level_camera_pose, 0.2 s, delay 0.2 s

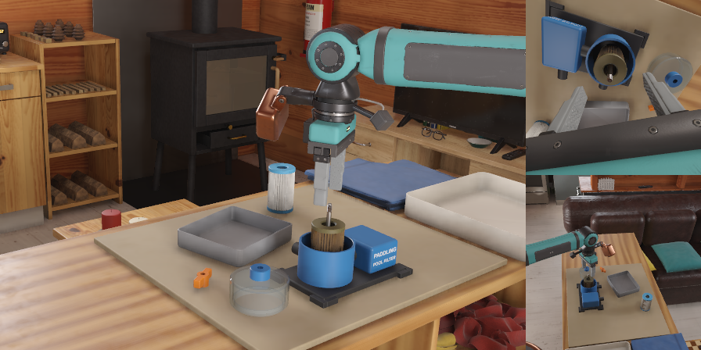R 123 405 1163, -1 100 0, -36 0 -93, 76. Camera 584, 1 31 95, 100 -4 0
R531601541499600500464500407076

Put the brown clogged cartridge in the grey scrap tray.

R532604542500600500464500407076
